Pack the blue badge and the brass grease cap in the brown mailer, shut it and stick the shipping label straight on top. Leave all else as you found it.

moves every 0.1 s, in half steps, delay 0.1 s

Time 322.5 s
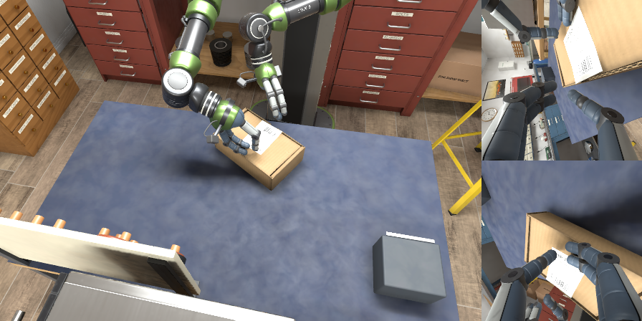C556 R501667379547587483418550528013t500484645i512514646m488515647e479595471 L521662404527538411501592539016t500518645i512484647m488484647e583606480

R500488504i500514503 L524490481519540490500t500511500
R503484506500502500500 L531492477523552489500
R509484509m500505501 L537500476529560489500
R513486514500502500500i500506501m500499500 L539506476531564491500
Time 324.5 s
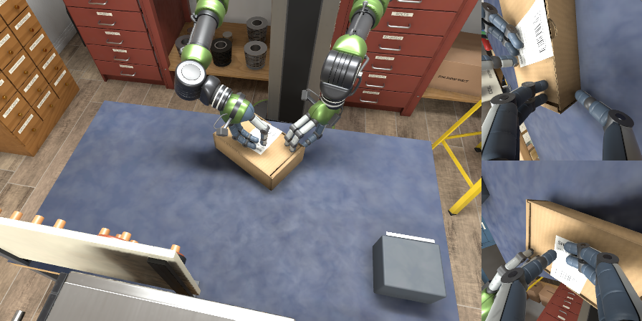C556 R506668384546587481420550533011t500484645i512512645m488513646e483600480 L534675386444576466565565539041t500529645i512471647m488471647e591606474

R489504489500508500500i500506502
R487502490500508500500m500504502 Lm500502500
R487502490500508500500i500507503m500505502 Lm500503500
R489502493i500508503m500506502 Li500502500
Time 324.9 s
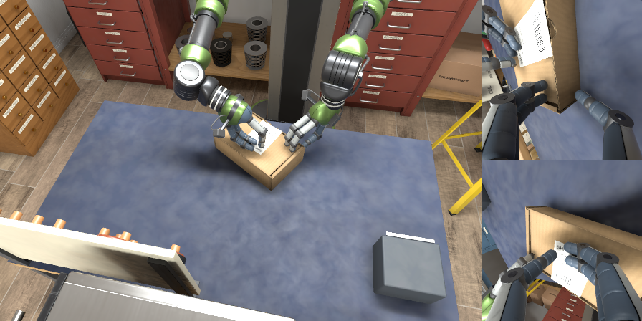C556 R505668382545587479421550536011t500484645i512512645m488512645e483599480 L534675386444576466565565539042t500529645i512471647m488470647e591606474

R491504495498504500500i500508503m500506502 Li500503500
Ri500509503m500507503 Lm500504500
hold
Ri500509503m500507503
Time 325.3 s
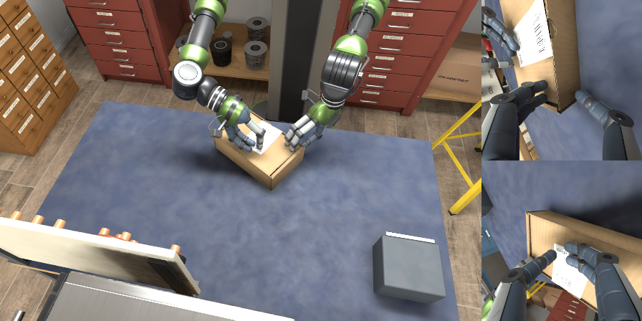C556 R504668382545586478422550538011t500484645i512512646m488513646e483599480 L534675386444576466565566539041t500529645i512471647m488471647e591606474

Ri500510503m500508503 Li500503499
hold
R501506506500504500500i500511503 Li500504499m500505499
R510506519500508500500m500509502 Lm500505500
R518508532502512500500i500511503 Li500504500
R525508541502516500500m500509502
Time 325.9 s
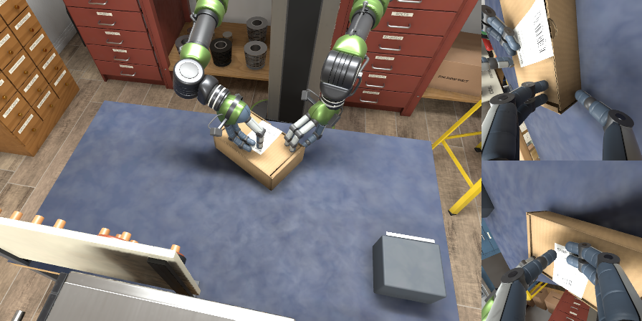C556 R504667383544586476424550540014t500484645i512515646m488515647e484601484 L534675386444575466565566539040t500529645i512472646m488472646e591606474

R517510544502518500500i500510503
R495510546500524500500m500507502
R488510533500526500500
R501510510500528500500
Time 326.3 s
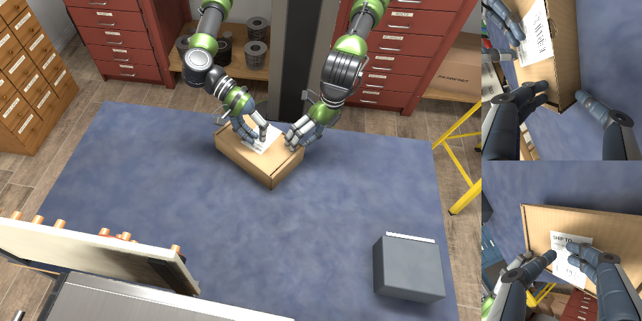C556 R505667388541587471428550548014t500484645i512515646m488516647e486604492 L534675386444575466565566539041t500529645i512472647m488471647e591606474

R519510488502528498500
R533510476502530498500m500506502
R542510469500530498500
R544512467500528500500m500504502
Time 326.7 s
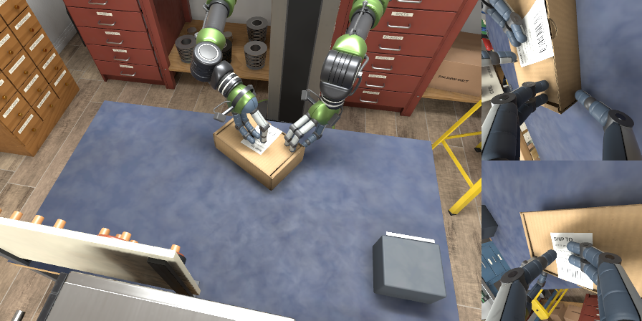C556 R508667386535587465438550561016t500484645i512516647m488517647e489605499 L534675386444575466565566539040t500529645i512472647m488472647e591606474

R541512478500526500500m500503502
R534512500500524498500i500507503 L500506502
R528512519500522498500 Lm500505499
R526512533500522498500m500503501
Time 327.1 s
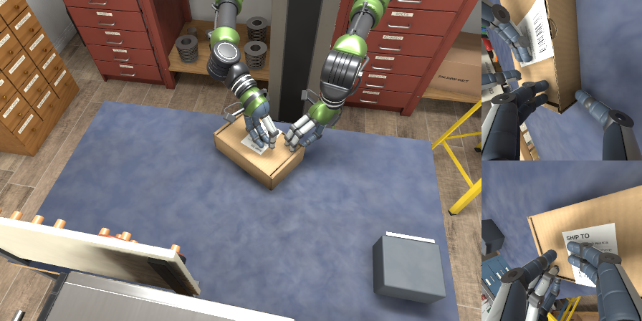C556 R513667383530587460446550568015t500484645i512516647m488516647e490606500 L534675386444575466565566539040t500529645i512472647m488472647e591606474

R524512537500522498500
R524512539500520498500
R514510540500514500500
R496510538500506500500
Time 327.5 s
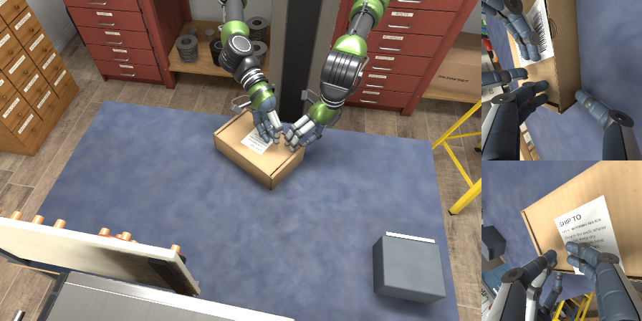C556 R517668388526586457455550574013t500484645i512514647m488514646e491607508 L534675386444575466565566539040t500529645i512472646m488472647e591606474

R480510538500498500500i500510502
R470510535502492498500 Li500503500
R464510536502490500500m500507502
R462508534502490500500i500511503
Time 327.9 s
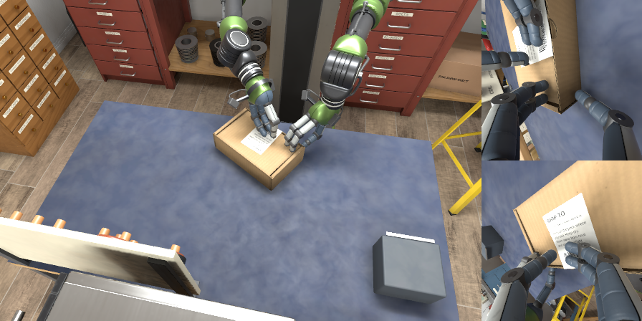C556 R514668394526586457454550573012t500484645i512513646m488513646e491607513 L534675386444575466565566539040t500529645i512472647m488472647e591606474

R466496530500492500500m500508502 Li500503500
R475478523i500512503
R481458522t500492500i500521502m500516501 L504496504
R481442526t500483500i500528499m500520499 L509476509
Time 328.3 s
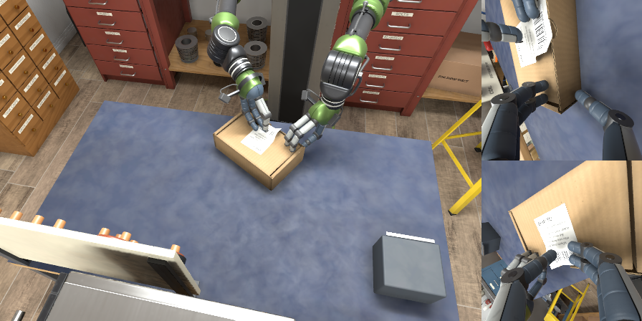C556 R509666398528586458451550571019t500484645i512521648m488520648e491607517 L534675386444576466565566539040t500529645i512472647m488472647e591606474

R476434537t500484500i500513498m500513499 L517456512t500505500i500497500m500499500
R472430551i500502498m500505499 L527440511i500494500m500495500
R467430561i500495499 L541434509m500493501
R467430563 L556430500m500495500
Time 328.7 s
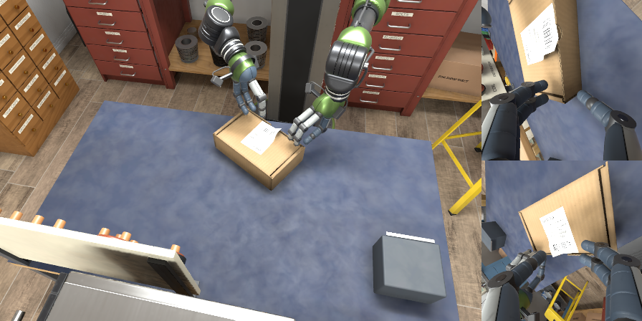C556 R505656404528586458451550571051t500467645i512537647m488534647e492607524 L537668387445576467565565540046t500533645i512470647m488471646e592606476

R469438557t500499500i500497500 L565428493i500498500
R473450545 L570430490m500498500
R482466532 L566436489
R490480519 L555446490
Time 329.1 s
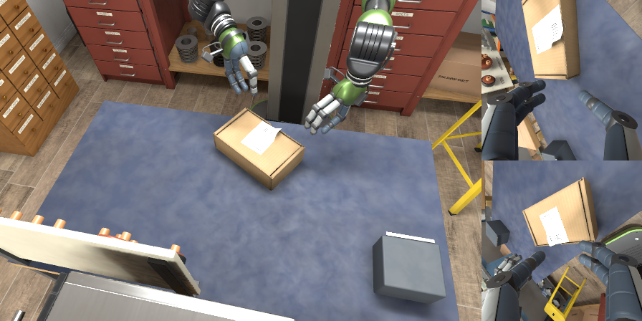C556 R500646413528586458451550571050t500466645i512533646m488534647e494606532 L547656386445576467565565539049t500534645i512467647m488468646e594607479

L539462494
hold
hold
hold
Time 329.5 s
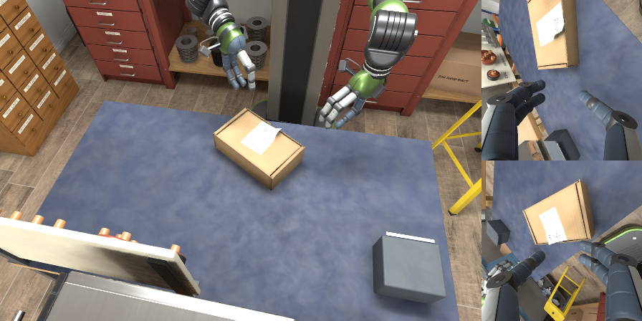C556 R499644414528586458451550571050t500466645i512533646m488534647e495605534 L554650385445576467565565540050t500534645i512467647m488467647e595607479

hold
L487506507497498494500
L470514515493498487500
L449528524487498476500
L434536531481496470500
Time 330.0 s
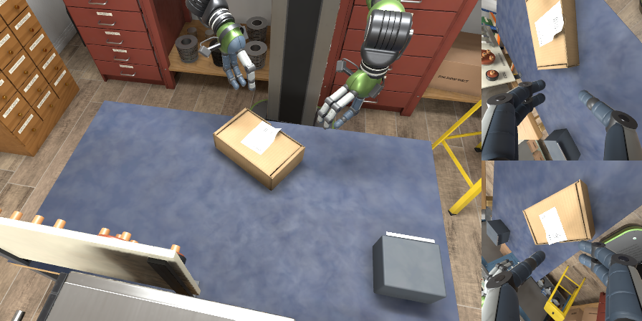C556 R499644414528586458451550571050t500466645i512533646m488534647e495605534 L552651385447578465567563539050t500534645i512467647m488467647e595607480

L423544538478496465500
L417546539476496463500
L417546541476496463500
L419544537476496467500
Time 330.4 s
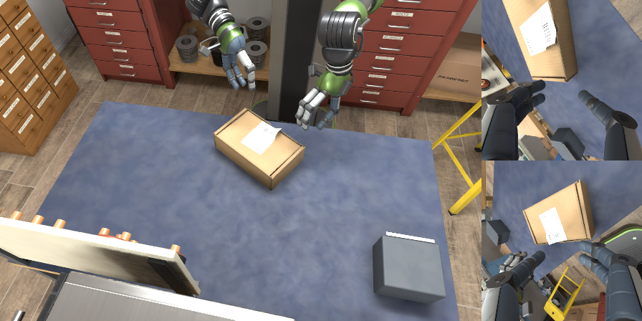C556 R499644414528586458451550571050t500466645i512533646m488534647e495605534 L539659391466582454579552534050t500534645i512467647m488467647e593607481

L438546531479498473500
L457546523486500482500
L478540514493500491500
L495532506
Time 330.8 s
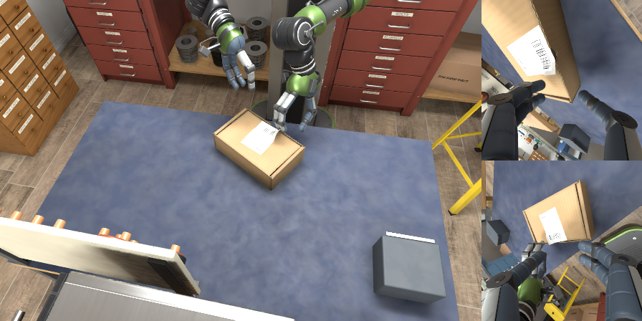C556 R499644414528586458451550571050t500466645i512533646m488534647e495605534 L529667396479580444585543529050t500534645i512467647m488467647e589606479

L504524498
L506520497500500500500
L506514499
L504504498
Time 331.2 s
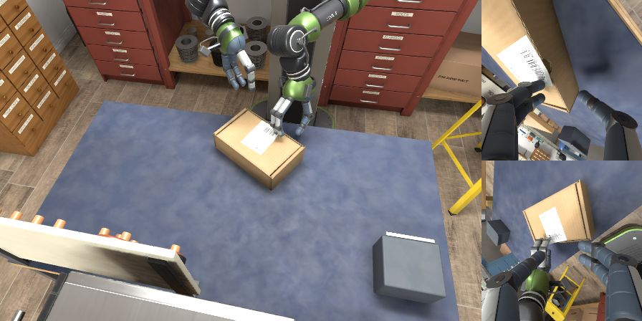C556 R499644414528586458451550571050t500466645i512533646m488534647e495605534 L529671396479580444586542529050t500534645i512466647m488467647e589606479

L504488500
L504470498i500502500
L511452495504500504500i500502500
L525444491507502511500i500501500
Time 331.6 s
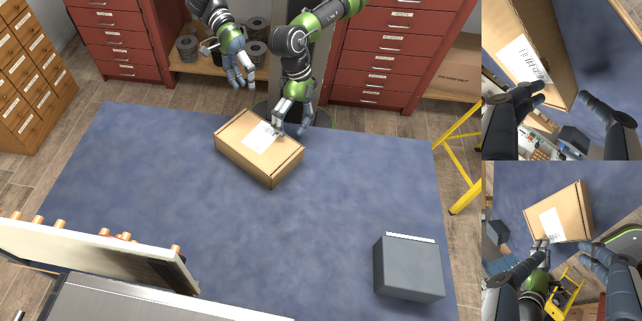C556 R499644414528586458451550571050t500466645i512533646m488534647e495605534 L529670395479580444586542529050t500534645i512466647m488467647e589606479

L544446483512502519500
L563450477517504528500
L576452470520504535500
L580452467522504537500
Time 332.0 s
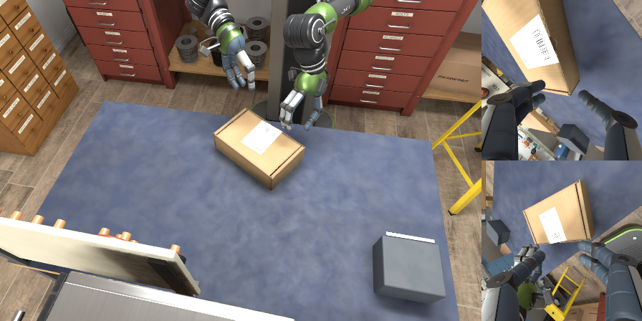C556 R499644414528586458451550571050t500466645i512533646m488534647e495605534 L535661393471581449582548531050t500534645i512467647m488467647e593607481

L580454467522504537500
L576456468522504535500
L563464475519504528500
L548472481514502522500
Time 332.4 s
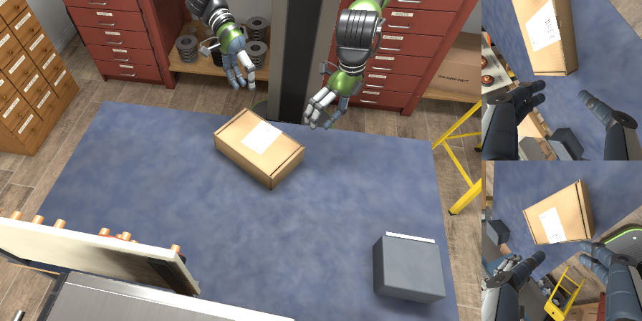C556 R499644414528586458451550571050t500466645i512533646m488534647e495605534 L548654387453579461571560537050t500534645i512467647m488467647e595607482

L529482489
L515490496503500506500
hold
hold
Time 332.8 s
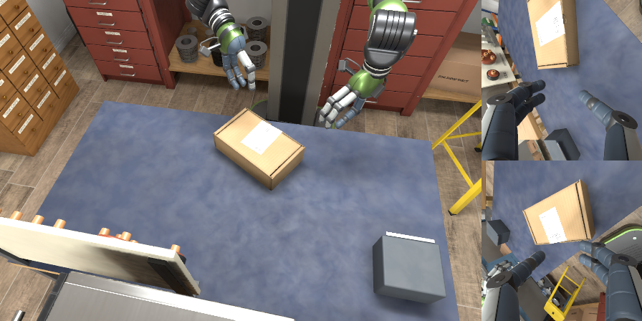C556 R499644414528586458451550571050t500466645i512533646m488534647e495605534 L554650385445576466565564540050t500534645i512467647m488467647e595607479

hold
L500500502
hold
hold
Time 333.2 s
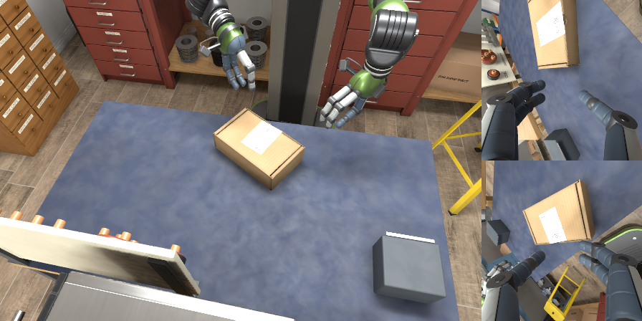C556 R499644414528586458451550571050t500466645i512533646m488534647e495605534 L554650385445576467565565540050t500534645i512467647m488467647e595607479

hold
hold
hold
hold
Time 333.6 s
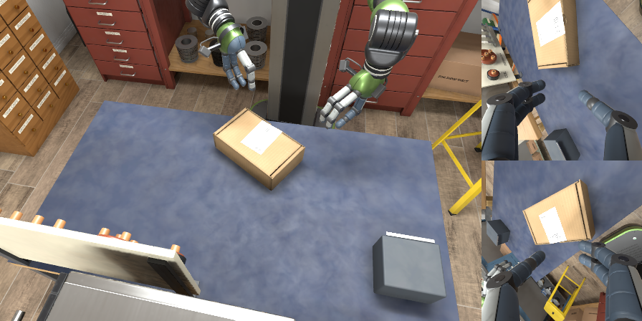C556 R499644414528586458451550571050t500466645i512533646m488534647e495605534 L554650385445576467565565540050t500534645i512467647m488467647e595607479

done
